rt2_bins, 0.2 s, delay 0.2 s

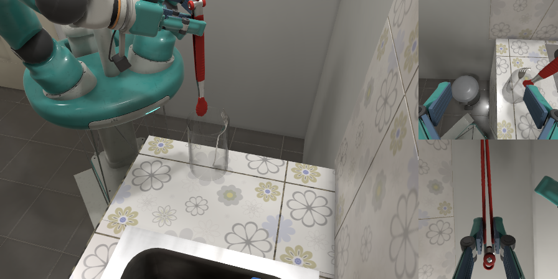R 529 73 395, 0 91 -41, -100 0 0, 14. L 412 128 331, 54 53 -65, 70 -71 0, 96. Camera 1067 -202 694, -62 35 -70, 50 87 -1

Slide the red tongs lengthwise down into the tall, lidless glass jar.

0 128 128 97 128 128 128 255 128 128 128 128 128 128 0
